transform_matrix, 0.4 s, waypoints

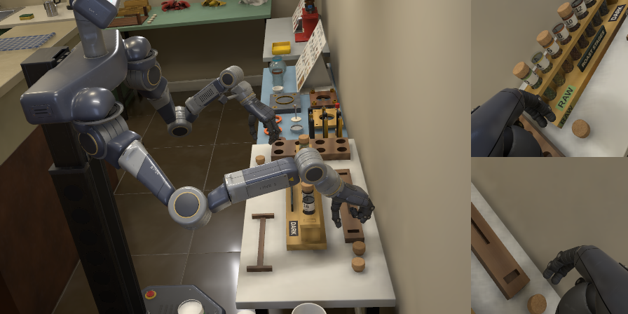R 692 -232 99, -1 0 -100, 94 34 -1, 50, tips 15 14 124, 24 79 125, 7 79 125, -10 40 66, -22 39 60. L 457 220 118, 0 -1 -100, -87 50 -1, 51, tips 15 -14 124, 23 -79 126, 6 -80 125, -10 -40 66, -21 -39 60. Base. Camera 553 -1297 929, -11 86 -50, 99 7 -11
right matrix: -0.341 0.940 -0.009 0.692 0.940 0.341 0.003 -0.232 0.006 -0.007 -1.000 0.099; gripper: 0.050; thumb: 0.015 0.014 0.124; index: 0.024 0.079 0.125; middle: 0.007 0.079 0.125; ring: -0.010 0.040 0.066; little: -0.022 0.039 0.060
left matrix: -0.500 -0.866 0.005 0.457 -0.866 0.500 -0.013 0.220 0.009 -0.011 -1.000 0.118; gripper: 0.051; thumb: 0.015 -0.014 0.124; index: 0.023 -0.079 0.126; middle: 0.006 -0.080 0.125; ring: -0.010 -0.040 0.066; little: -0.021 -0.039 0.060
base: 0.000 0.000 0.000

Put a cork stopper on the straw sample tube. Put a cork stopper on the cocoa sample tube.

right matrix: -0.327 0.945 0.002 0.711 0.945 0.327 -0.001 -0.251 -0.002 0.001 -1.000 0.078; middle: 0.007 0.079 0.126
left matrix: -0.517 -0.856 -0.001 0.435 -0.856 0.517 -0.002 0.246 0.002 0.000 -1.000 0.080; thumb: 0.015 -0.013 0.124; little: -0.021 -0.039 0.059
